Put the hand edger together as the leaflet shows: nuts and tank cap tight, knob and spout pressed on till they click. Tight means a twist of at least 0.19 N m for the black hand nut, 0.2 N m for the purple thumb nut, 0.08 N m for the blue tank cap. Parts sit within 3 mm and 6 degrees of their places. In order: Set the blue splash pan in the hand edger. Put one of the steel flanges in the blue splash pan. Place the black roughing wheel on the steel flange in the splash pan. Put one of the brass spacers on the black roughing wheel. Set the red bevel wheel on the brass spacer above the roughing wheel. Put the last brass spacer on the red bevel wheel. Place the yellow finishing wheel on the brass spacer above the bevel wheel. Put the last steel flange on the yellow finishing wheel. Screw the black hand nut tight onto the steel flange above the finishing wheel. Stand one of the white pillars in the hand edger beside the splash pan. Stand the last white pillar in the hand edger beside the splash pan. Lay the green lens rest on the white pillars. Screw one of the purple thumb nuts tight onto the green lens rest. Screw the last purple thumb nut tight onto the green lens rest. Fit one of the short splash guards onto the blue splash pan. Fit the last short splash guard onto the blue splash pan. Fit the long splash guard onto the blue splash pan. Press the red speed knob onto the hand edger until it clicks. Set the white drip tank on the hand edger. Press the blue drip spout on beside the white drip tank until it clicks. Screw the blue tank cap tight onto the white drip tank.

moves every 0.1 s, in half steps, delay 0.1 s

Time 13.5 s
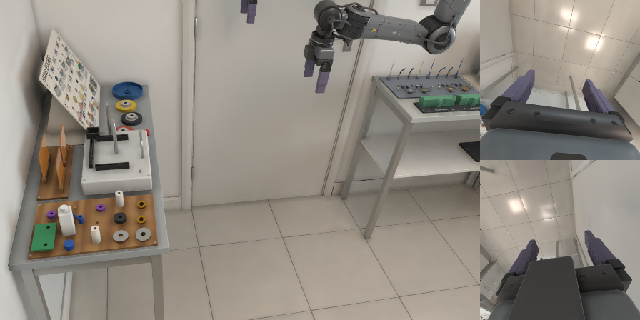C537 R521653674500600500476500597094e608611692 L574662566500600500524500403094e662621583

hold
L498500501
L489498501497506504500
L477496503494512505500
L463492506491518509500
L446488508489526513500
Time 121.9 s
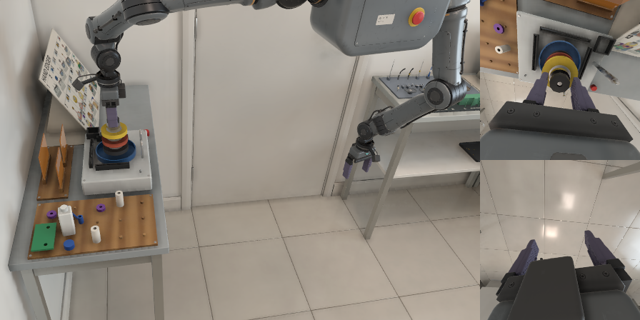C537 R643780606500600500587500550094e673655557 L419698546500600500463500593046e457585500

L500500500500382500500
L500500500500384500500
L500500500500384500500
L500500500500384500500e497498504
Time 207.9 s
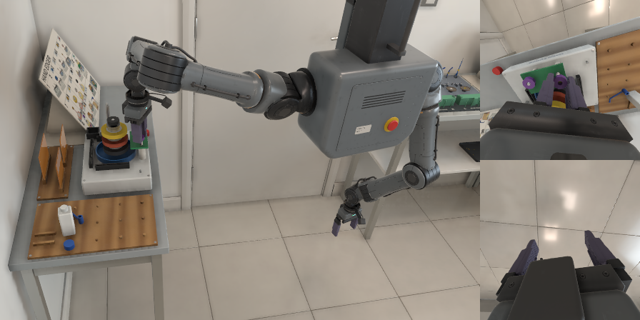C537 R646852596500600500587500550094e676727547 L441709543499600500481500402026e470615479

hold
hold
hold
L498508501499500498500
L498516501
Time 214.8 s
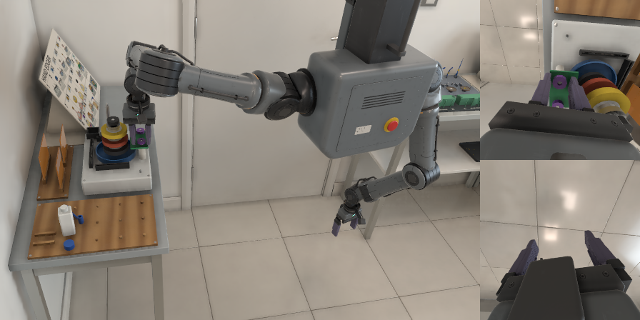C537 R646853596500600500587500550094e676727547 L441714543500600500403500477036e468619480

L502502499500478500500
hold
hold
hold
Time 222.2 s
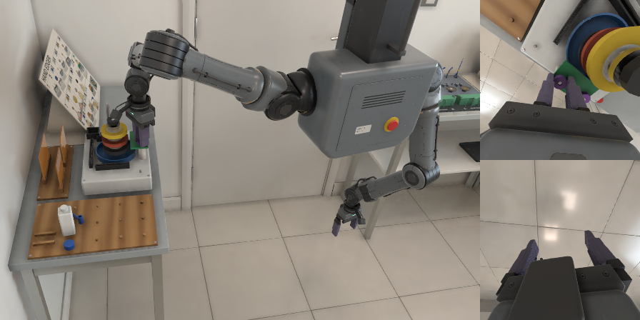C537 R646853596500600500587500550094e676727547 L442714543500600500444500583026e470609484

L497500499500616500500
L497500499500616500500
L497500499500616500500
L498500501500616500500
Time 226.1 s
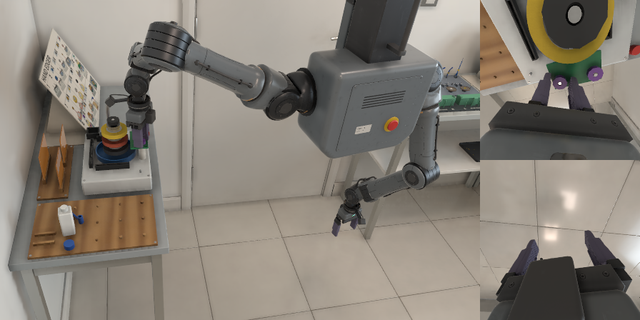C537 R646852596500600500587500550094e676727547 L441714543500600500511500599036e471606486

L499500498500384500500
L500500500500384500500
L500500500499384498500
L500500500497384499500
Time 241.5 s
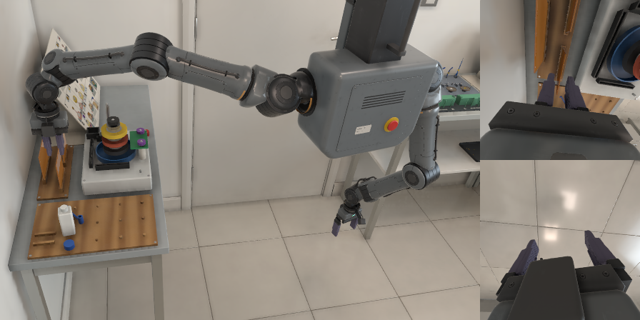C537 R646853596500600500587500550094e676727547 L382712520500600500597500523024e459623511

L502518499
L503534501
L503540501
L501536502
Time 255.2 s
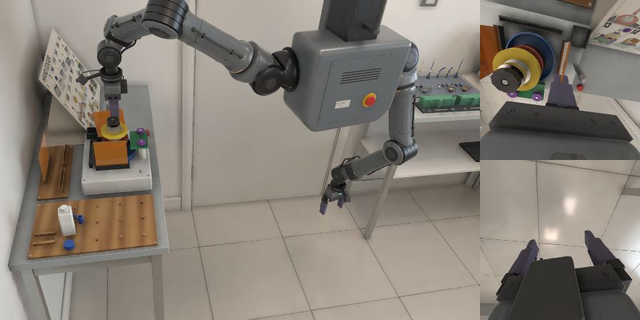C537 R637853628500600500587500550094e668727580 L416705566499600499476500597003e467600520

L513496500
L508482498
L502470499
L496472500
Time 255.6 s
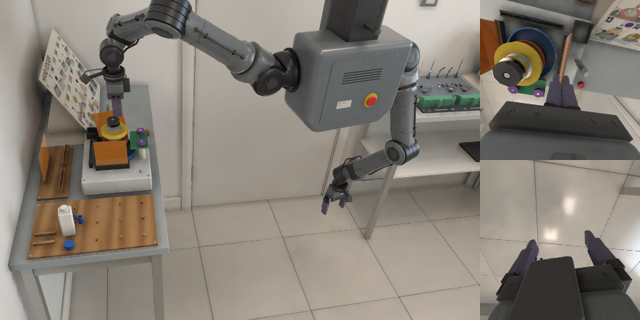C537 R639853629500600500587500550094e668727580 L418703566500600499476501597006e468599520

hold
hold
hold
L495506498502500495505
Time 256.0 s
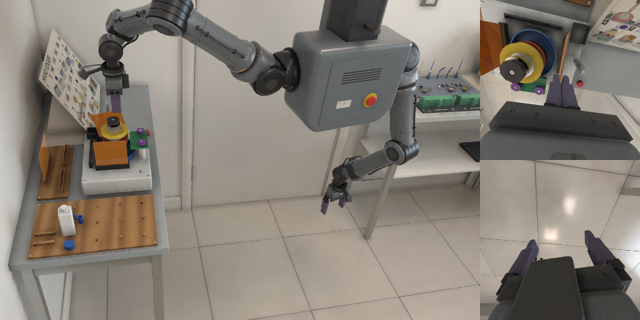C537 R638852629500600500587500550094e668727580 L418700566500600499476501597006e469598520

L486510496504500491500
L484514495505500488500
L484514495505502488500
L485514497504502486500
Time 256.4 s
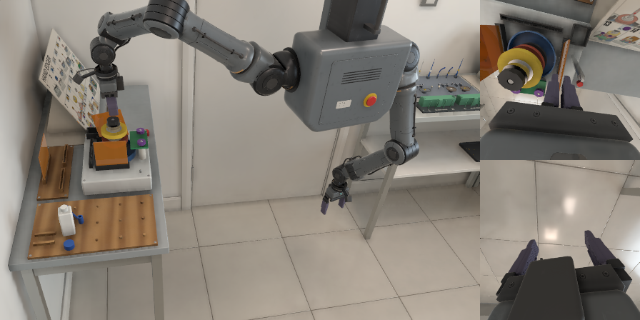C537 R638852629500600500587500550094e668727580 L415703565507600502477499597011e466600521

L482514496502500487500
L482514496503500489500
L485512497503500489500
hold
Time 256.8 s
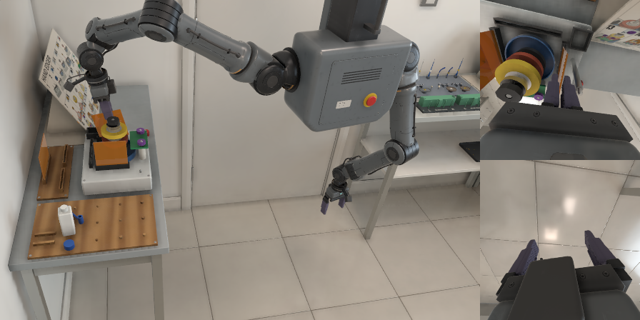C537 R638852629500600500587500550094e668727580 L411706564517598505477499597011e462604525

L497502499
hold
L500500500500500500490
hold
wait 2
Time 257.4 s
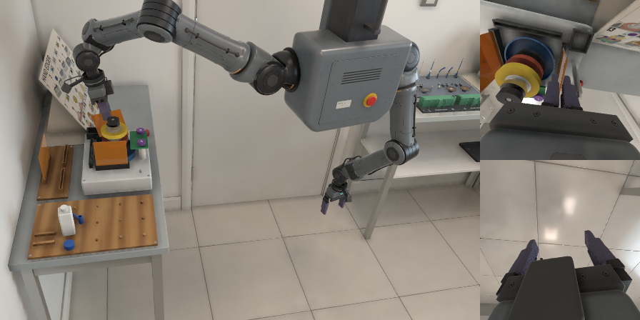C537 R638852629500600500587500550094e668727580 L411706564518598505477499597010e461606527

hold
hold
L500496500499500503500
L503490501498500510500
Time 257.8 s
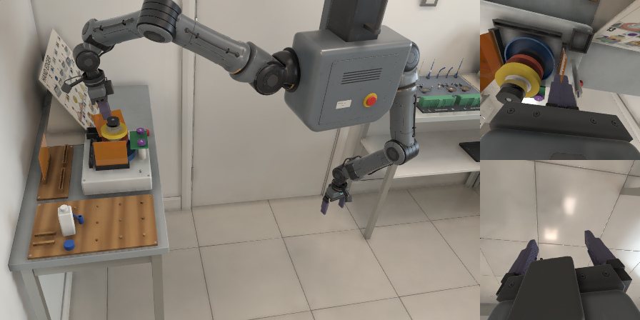C537 R638852629500600500587500550094e668727580 L411706564518598505477499597002e461606527

L505484502496500514500
L505484502495500516500
L505484502496500518500
L507486501497500515500
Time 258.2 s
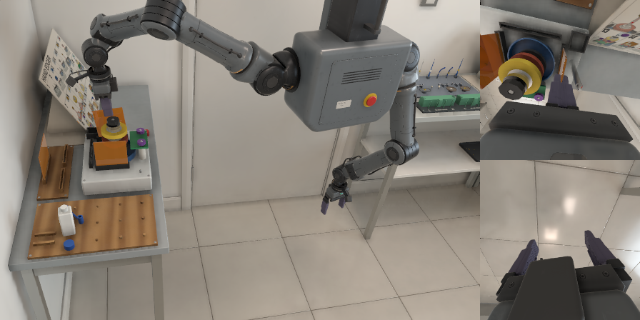C537 R638852629500600500587500550094e668727580 L412703564507600502477499597002e464602524

L504490500497500511500
L503496501498500505500
hold
hold
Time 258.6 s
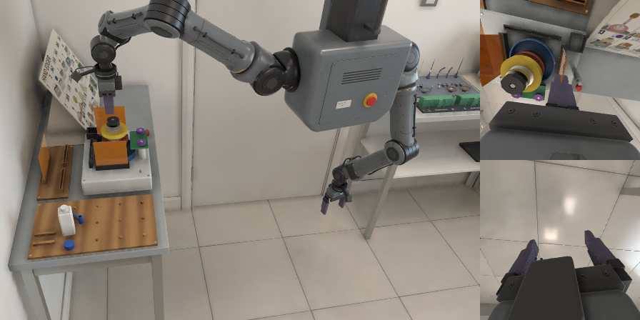C537 R638852629500600500587500550094e668727580 L413701565500600501477499597002e467600521

hold
L500508500498500501500
L498516501
L498520501499500503500
L500518500
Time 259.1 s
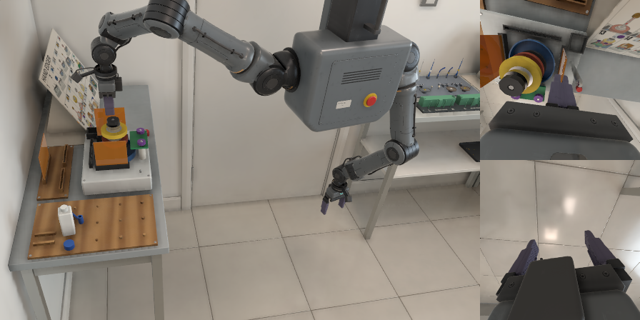C537 R638853629500600500587500550094e668727580 L412703565500600500477500597002e466600521

L500520500
L500520500
L498512501
L498506501500500500510
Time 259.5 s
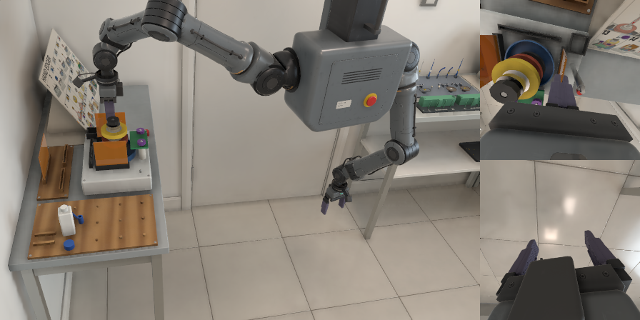C537 R638853629500600500587500550094e668727580 L413707565499600500477500597002e465603521

L500502500500500500506
L500498500
L500484500
L500470500
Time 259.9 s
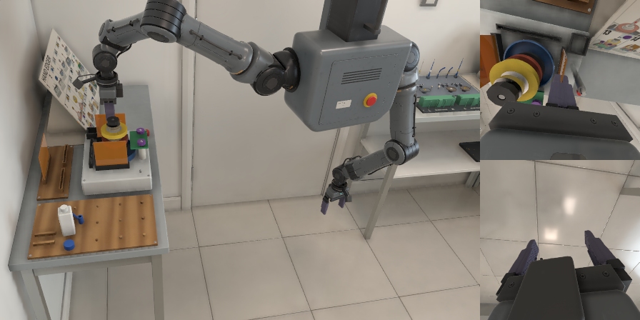C537 R638853629500600500587500550094e668727580 L412708565499600500477500597002e465603521

L500466500
L500468500
L500480500
hold
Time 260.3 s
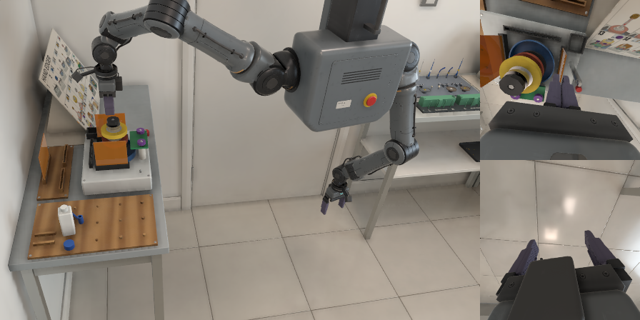C537 R638853629500600500587500550094e668727580 L412701565499600500477500597006e467599521

hold
hold
L495488496500504500500
L485478490500512500518
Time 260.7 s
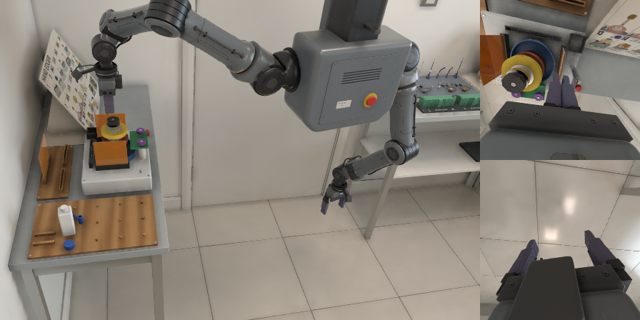C537 R638852629500600500587500550094e668727580 L412700565499600500477500597006e467599521

L461486473500536500500
L436502455500562500500
L415518441500582500500
L404530433500592500500
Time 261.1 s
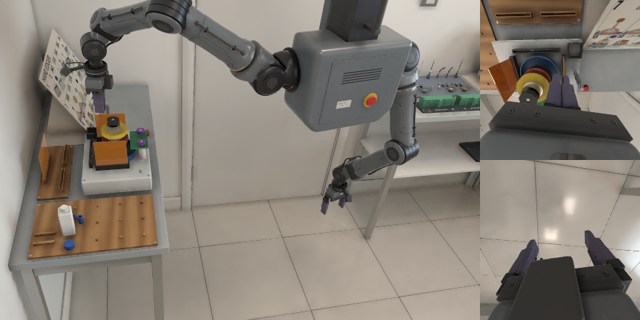C537 R638853629500600500587500550094e668727580 L404698559499600500505500600011e467598524

L402536429500596500500
L402540429500596500500
L403540431500594500500
L409540435501590502500
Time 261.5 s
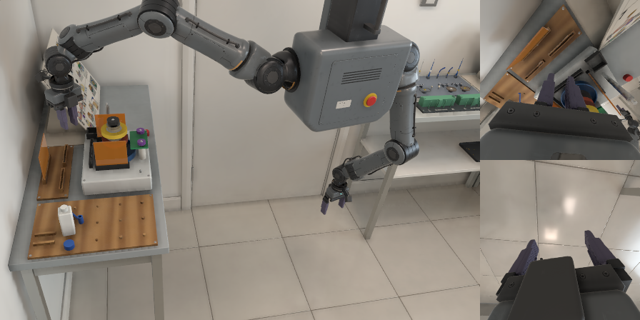C537 R638852629500600500587500550094e668727580 L383705544500600500570499572024e458607535

L428532450501572502500
L452524464501548502500
L475514482499524503500
hold
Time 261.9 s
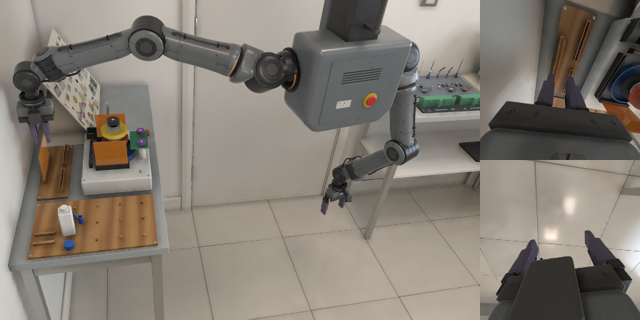C537 R638852629500600500587500550094e668727580 L367712532501600500597499525024e451626539

hold
hold
L500516500
L499534503
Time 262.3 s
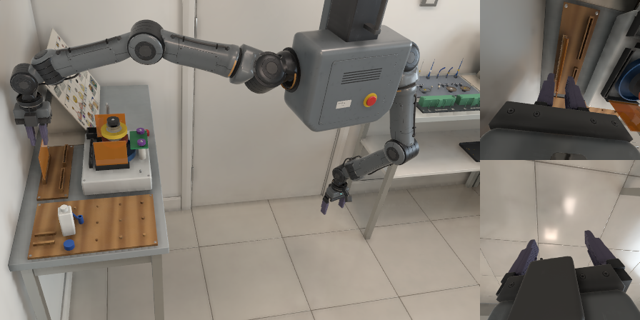C537 R638853629500600500587500550094e668727580 L366713532500600500598500522024e450627539

L499540503
L498534501
L500522500
hold
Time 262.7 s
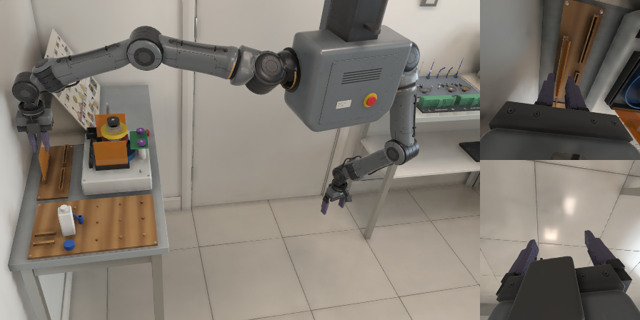C537 R638852629500600500587500550094e668727580 L366720532500600500598500522024e449632540

hold
L500498500502498499476
L500500500
L499500498500500500500
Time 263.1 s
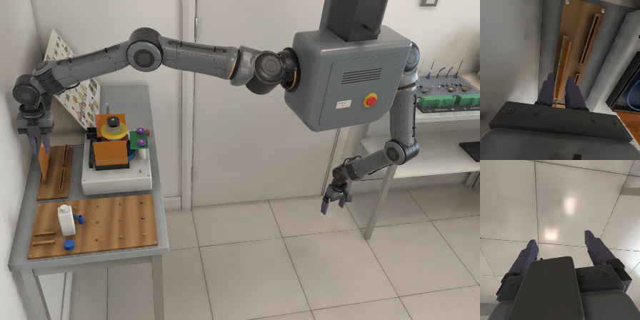C537 R638853629500600500587500550094e668727580 L366721532500600500597500523024e449632539

hold
hold
hold
hold
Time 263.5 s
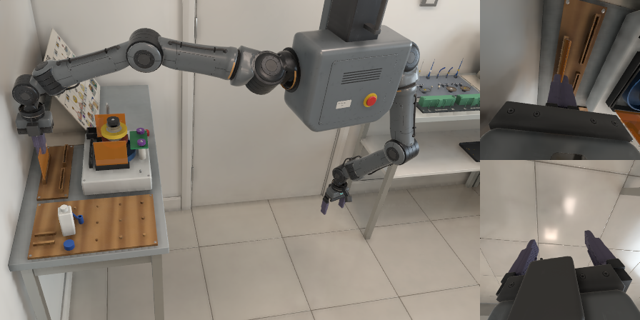C537 R638853629500600500587500550094e668727580 L366721532500600500597500523003e449633539

hold
L500482500
L501460502
L507432505
L517416507
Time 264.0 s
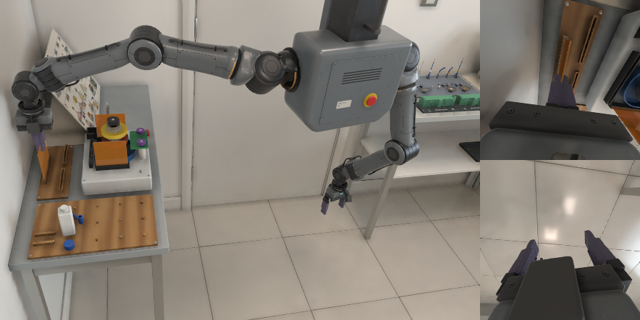C537 R638852629500600500587500550094e668727580 L366717532500600500597500523002e450630539

L535420511
L556438516
L579460522
L597480526
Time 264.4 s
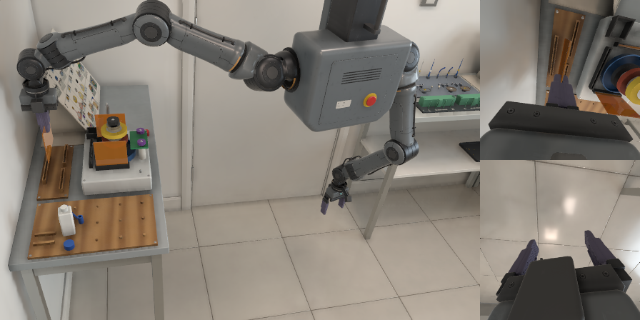C537 R638853629500600500587500550094e668727580 L373700534499600501597500523002e456610539

L602500526
L594514525499500498500
L574516520
L549512515
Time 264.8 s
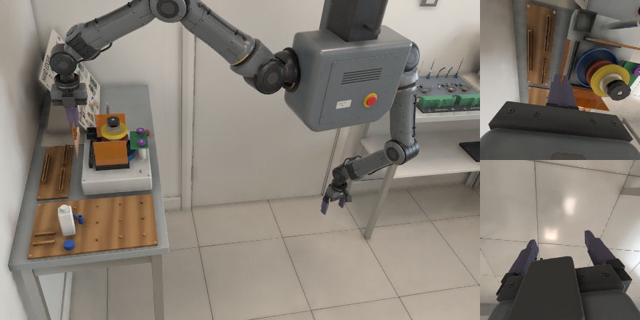C537 R638853629500600500587500550094e668727580 L394700540499600500597501523002e468593535

L523506509
hold
L500500500
hold
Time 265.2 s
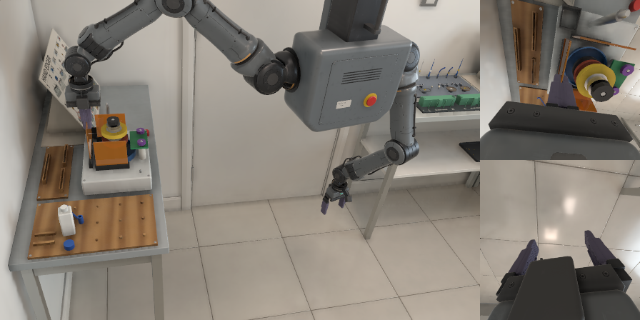C537 R638852629500600500587500550094e668727580 L401701542500600500597500523002e470590534

L502502499
L502506495
L503510489
L503516492
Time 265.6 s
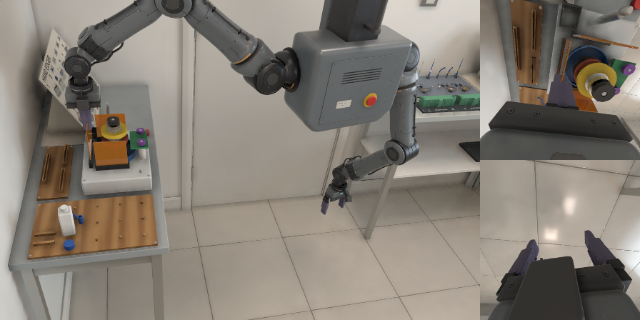C537 R638852629500600500587500550094e668727580 L401702541500600500597500523002e470590534

L501520497
L500524500
L500524500
L500516500
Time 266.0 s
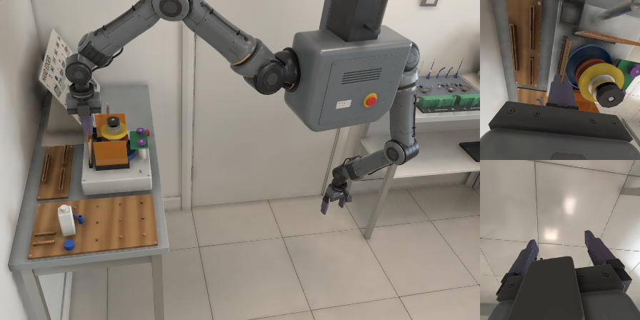C537 R638853629500600500587500550094e668727580 L401707540500600500597500523002e469592533

L500508500500498500510
L500502500500498500506
L502500499500500500500
L502486499
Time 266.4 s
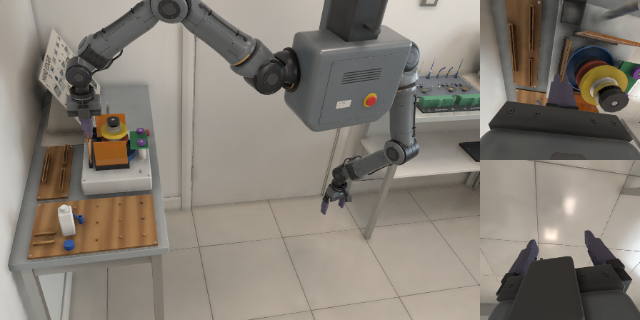C537 R638853629500600500587500550094e668727580 L401708540500600500597500523006e468594533

L500472500
L498464501
L500468500
L500480500
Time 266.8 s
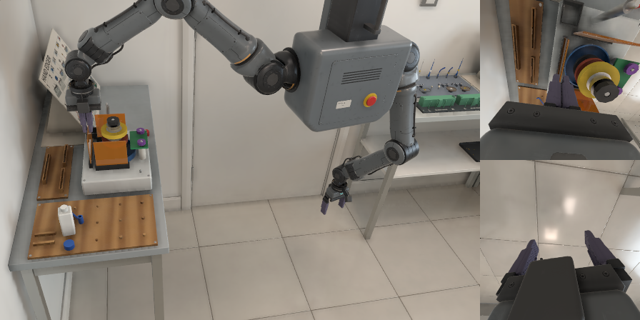C537 R638853629500600500587500550094e668727580 L401702540500600500597500523006e470591533

hold
hold
hold
L501480502
L504458507
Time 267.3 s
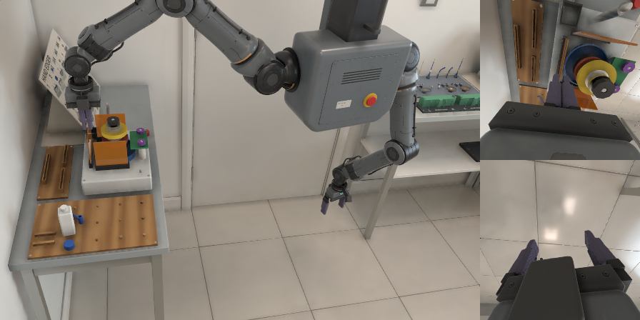C537 R638853629500600500587500550094e668727580 L401701540500600500597500523006e471590533

L513452525
L526460545500500500536e525478491
L541476569e517490473
L553496588e504508464
